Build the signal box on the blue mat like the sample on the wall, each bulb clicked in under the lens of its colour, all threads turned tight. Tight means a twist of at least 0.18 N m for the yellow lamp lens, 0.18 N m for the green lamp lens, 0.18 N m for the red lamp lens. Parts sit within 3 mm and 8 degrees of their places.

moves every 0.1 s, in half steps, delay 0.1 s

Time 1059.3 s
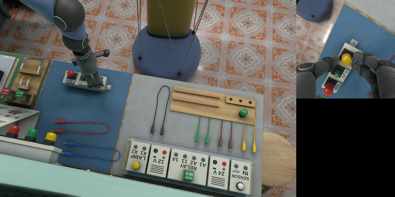C569 R444710356501600500523500403031t500473676i515527678m485526678e360594416

hold
hold
R506478500498498500500
R512460499496490500500t500497500i500503500m500503500
R534458497492468501500
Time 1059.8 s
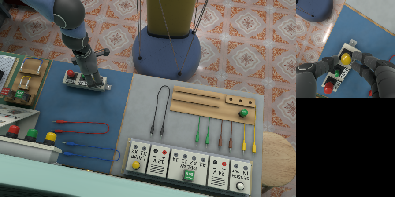C569 R445706355501600499526498403031t500472676i515526678m485526678e360592417

R558468493488444503500e523476482
R573478490484430505500e532474471
R581482489482422505500e532478469
R581484489481420508500e533480467
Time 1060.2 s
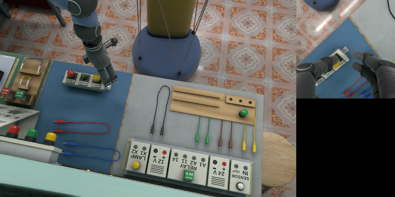C569 R459701353501599488568491427036t500470677i515528678m485529678e367586411

R581486489481420510500e537482463
R581488489483420513500e543484458
R585490489483418515500e549484456
R585492487483418517500e552484454
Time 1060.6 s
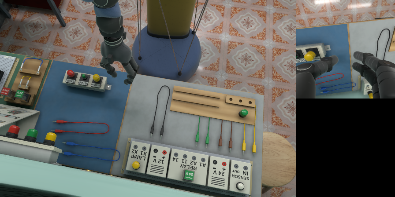C569 R476699350502597476598493480036t500470677i515528678m485529678e378581401

R587494487485416519500e558484451
R589498489490414521500e562486451
R589500487490414521500e564490453
R591502487492412523500e566496451
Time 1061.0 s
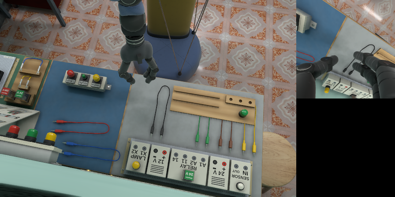C569 R495699347505595470591509542036t500470677i515528678m485529678e394576390

R591504485492412523500e570496452
R591508485494414523500e571498456
R593508487494412523500e571498458
R591508487494412523500e571502460
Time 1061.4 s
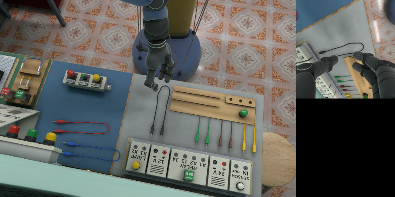C569 R514701343508595469544525586036t500470677i515528678m485529678e411574380

R591508487492412523500e571500462
R591508485492414523500e574500466
R591508485490414523500e574500470
R591508487490412523500e574502472
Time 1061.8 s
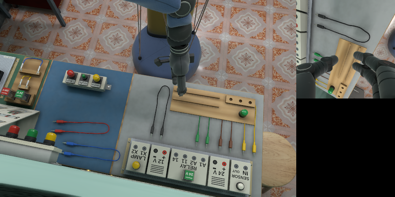C569 R534703340511595470479532592036t500470677i515528678m485529678e429573372

R589508487490412521500e572498478
R591508485488412521500
R591508485488412521500
R591508485488412521500e579498486
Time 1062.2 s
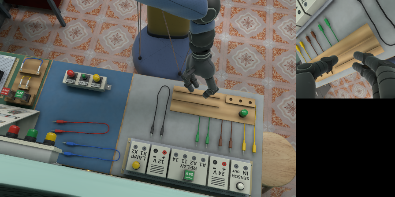C569 R550705337514594470429530563036t500470677i515529678m485529678e442572369

R591508485486412521500e581494489
R591508487484412521500e584494493
R591508487484414521500e582496495
R589508485484416521500e582496497
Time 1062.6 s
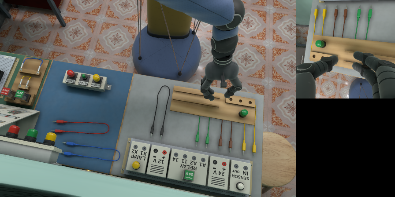C569 R572708333517594471402517495036t500470677i515529678m485529678e466570367

R585508485485418519500e580494502
R571506488487432515500
R552504492489450511500
R528500498492472505500
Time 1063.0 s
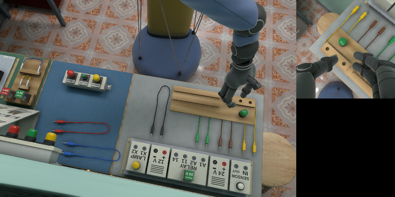C569 R587710331520594472413503450036t500470677i515529678m485529678e479568368

hold
hold
R500498502500500500500
hold
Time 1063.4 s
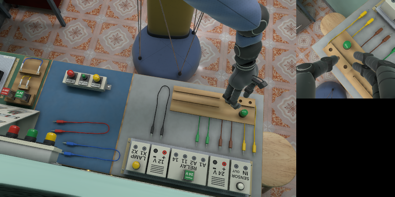C569 R589710330521593471418501443036t500470677i515529678m485529678e482568368

R502500500
R509506487
R518514474
R525522466
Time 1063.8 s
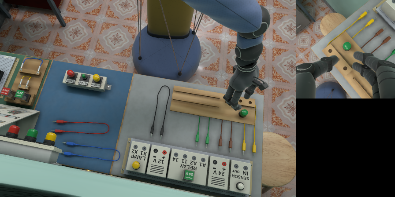C569 R590711329521593471418501443036t500470677i515529678m485529678e483569368

R529528462
R524528470
R515526485
R507524493
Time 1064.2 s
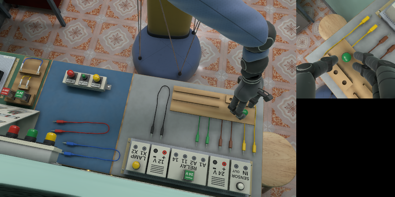C569 R595717321521594472418501443036t500470677i515529678m485529678e488575365

R504522496
R502514498
hold
hold
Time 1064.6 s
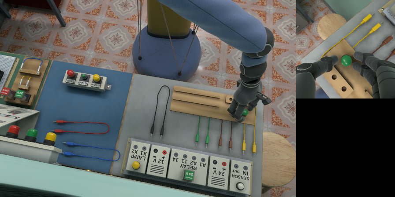C569 R595721320521594471418501443036t500470677i515529678m485529678e490579363

hold
Rt500505500i500495500m500495500
hold
Rt500505500m500495500
Rt500505500i500495500m500495500
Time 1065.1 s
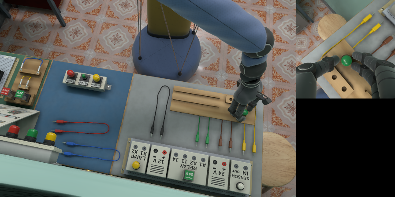C569 R595721320521593471418501443028t500474676i515525678m485525678e490579363

Rt500505500i500495500m500495500
Rt500505500i500495500m500495500
Rt500505500i500495500m500495500
Rt500501500i500499500m500499500
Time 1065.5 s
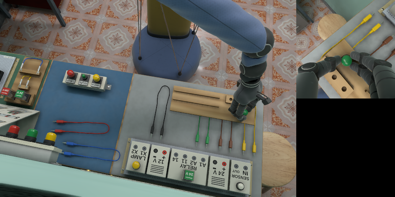C569 R595721320521593471418501443019t500478677i515520678m485521679e490579363

Rt500503499i500498499m500497499
Rt500506497i500496498m500495498
Rt500509496i500494497m500493497
Rt500508497i500495498
R500488504i500494499m500493498
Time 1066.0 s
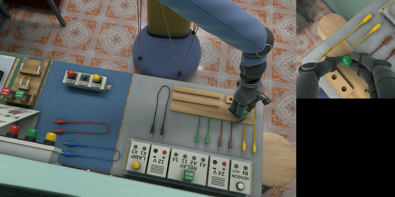C569 R595721320521593471418501443017t500480676i515519678m485520678e490579363

R498468506
R493448509
R483440509e477460518
R463440513
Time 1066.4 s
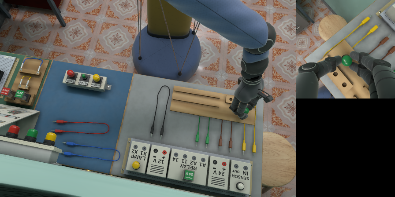C569 R594714321521593471418501443017t500480676i515519678m485520678e486572366

R435446519500500502500
R413448521498500504500
R405450522498500506500
R404452524500500506500e422452530
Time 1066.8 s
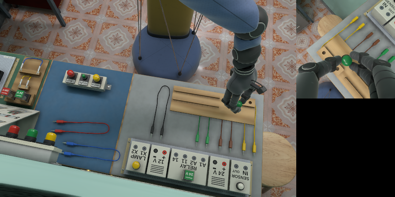C569 R582704324520593470418500443017t500480676i515519678m485520678e476564370

R406452524500500506500e420454534
R406456524500500506500e421460536
R404464524500498506500e421466536
R400470524500498506500
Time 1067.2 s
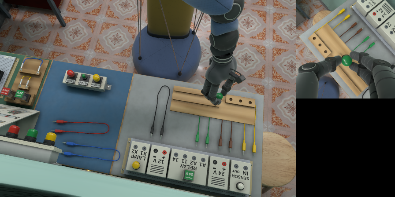C569 R561694329517594469418497443017t500480676i515519678m485520678e458554377

R400476526501500508500
R398484526501500508500
R398490526501500508500e427484536
R396496526501500508500e427486538
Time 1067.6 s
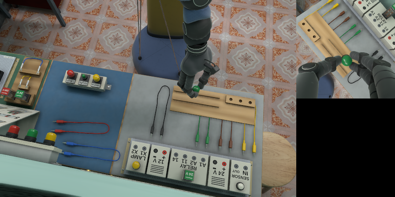C569 R536689335513594469418493443017t500480676i515519678m485520678e436547388

R398496526499500508500e427490538
R400498526499500508500e425496538
R400496524501500508500e419504539
R400498524501500508500e398532528
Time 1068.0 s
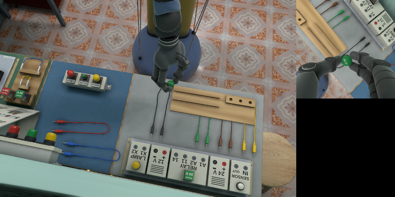C569 R517689339510594468419489443017t500480676i515519678m485520678e424546394

R402498526500500506500e394538531
R400502526e403528544
R400502524502500504500
R400504526
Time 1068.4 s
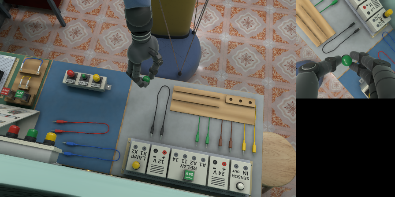C569 R492689345507595468420486442017t500480676i515519678m485520678e397552406

R400506524504498500500e397536568
R398510524506498498500e396544575
R398510524508498495500e394552581
R398510524508498495500i500493497e398558584
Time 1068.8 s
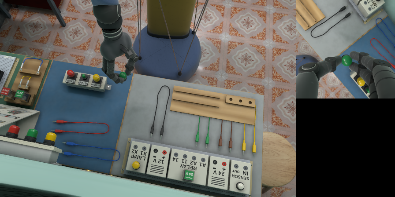C569 R472691349508595471420489441017t500480676i515519678m485520678e381558418

R398512526508498495500e405562588
R400514526510498495500e413564587
R402512524509498493500e421566589
R411514521508498495500e428572578
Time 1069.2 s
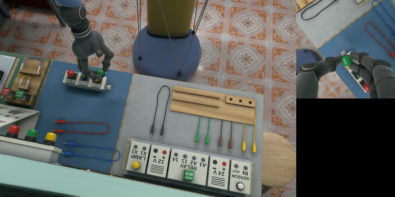C569 R450694354513596477421496439017t500480676i515519678m485520678e360571437

R429520518504500498500e438588555
R451526512502500500500e449592534
R467528509e463580519
R478522506e475556514
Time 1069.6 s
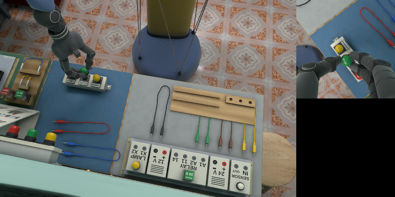C569 R433700358517596480422501438017t500480676i515519678m485520678e344592450

R492510503e488530505
R500500502
hold
hold
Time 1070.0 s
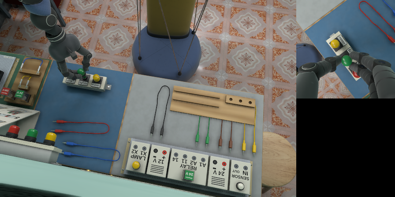C569 R430702358517597480422501438017t500480676i515519678m485520678e343595451

R502506502492502499500e483536519
R502516504486504497500
R500524506490504499500
R502520504
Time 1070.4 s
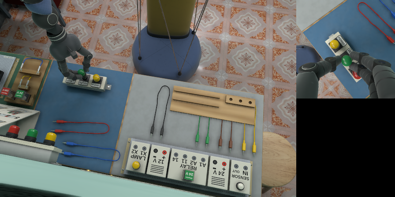C569 R430704359517595475421499439017t500480676i515519678m485520678e341600454

R504516502498500500500
R504510502
R502508502
R502506502
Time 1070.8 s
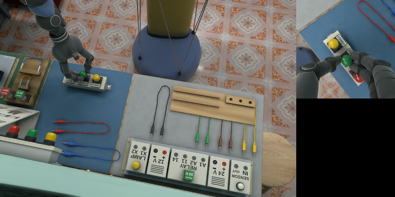C569 R431709359517595473420497440017t500480676i515519678m485520678e340602454

hold
hold
R504498500510500505500
R504498498519500513500
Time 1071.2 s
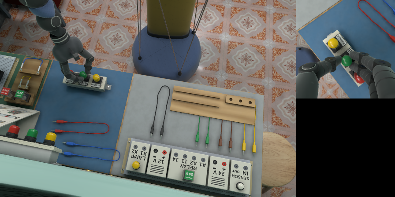C569 R430710359517595474420498440017t500480676i515519678m485520678e341601451

R506498496523500516500
R506496498525500516500
R504498498525502516500i500495499m500493497
R504498498523508516500e558450421
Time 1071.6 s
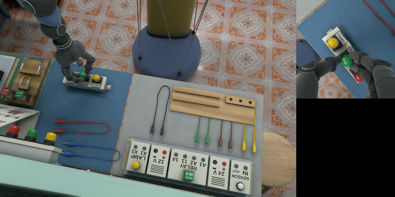C569 R431710358508599488421499439016t500480676i515518677m485520679e349592438

R504498500517540509500
R502498500506576504500
R500498502500594502500e498510494
R500498502500600500500
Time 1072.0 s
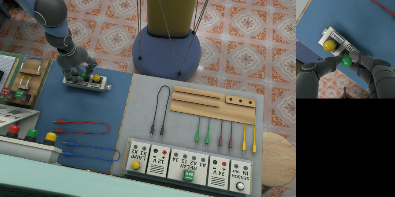C569 R431710358501600499404500472016t500480676i515517677m485519678e356587427

R502498500500600500500e498508498
R502498500500600500500
R502498502500598500500
R502498502500598500500e496514498
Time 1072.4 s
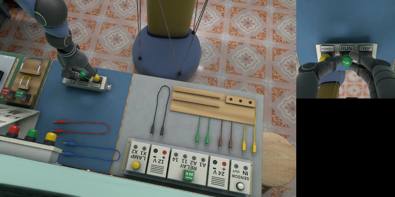C569 R431710357501600499410501544016t500480676i515518677m485519678e355589427

R502498502500598500500
R502498502500600500500e496512500
R502498502500596500500
R502498502500598500500e494512500
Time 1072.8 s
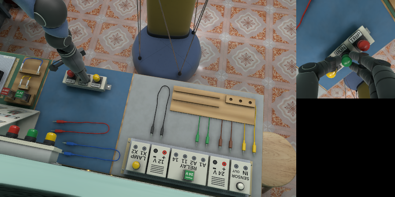C569 R431710357500600499454501589016t500480676i515518677m485519678e355590427

R502498502500598500500
R502498502500598500500e492514503
R502498502500598500500
R502498504498598500500e493510507
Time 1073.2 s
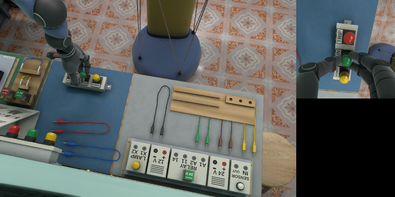C569 R430710357500600500533500595016t500480676i515518677m485519678e354592427

R502498504498600498500
R502498502500600498500
R502498502500598500500e496512500
R504498502500598500500
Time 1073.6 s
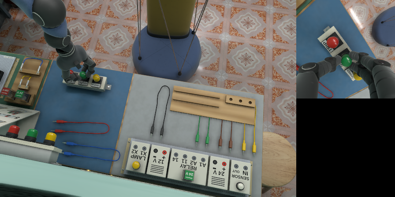C569 R430710358501600500583500556016t500479676i515517677m485519678e353594427

R504498502498596500500e494508504
R504498502498598500500
R504498502500598500500i500497499
R504498502500598498500e494512504
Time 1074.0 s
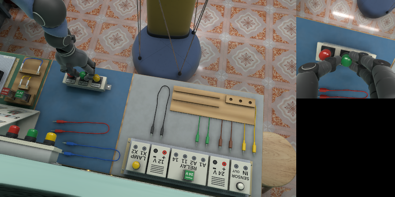C569 R430710358500600499599500487016t500479677i515517677m485519678e353595427

R504498502498598500500
R504498502498598500500
R504498502500598500500e494512502
R504498502500598498500
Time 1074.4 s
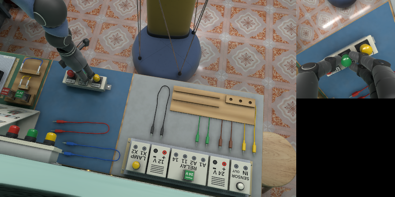C569 R430710358500600500566500425016t500479677i515517677m485519678e352597427

R504498502498598500500e496508502
R504498502498598500500
R504498500500586500500t500505499i500498500m500496499
R502496500500552500500t500501500i500499500m500499500e496506502
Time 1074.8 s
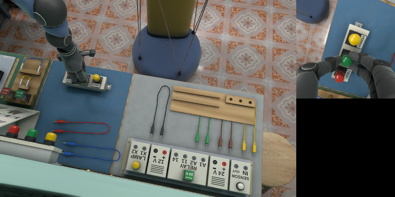C569 R431710358500600499499499400016t500479676i515517677m485519678e352598427

Rt500499500i500501500m500501500
R502496502500502500500t500498500i500502500m500502500
R502498502t500497500i500504500m500504500
hold
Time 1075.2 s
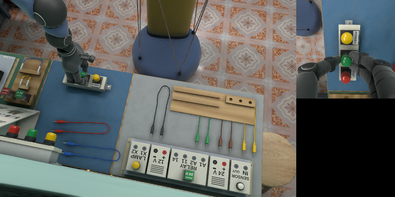C569 R431710358500600500476500403019t500477677i515518677m485520678e352598427

hold
R502496502500460500500i500502501
R500494502500420500500i500502501e498498506
R500494502500404500500
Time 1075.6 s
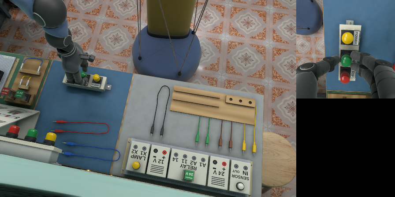C569 R431710358501600500487500401025t500475677i515521678m485523678e352598427

R500492502500404500500i500502500e498494506
R500492502500404500500m500501500e500492504
R500492500500406500500e500494504
R500494500500404502500e498498502
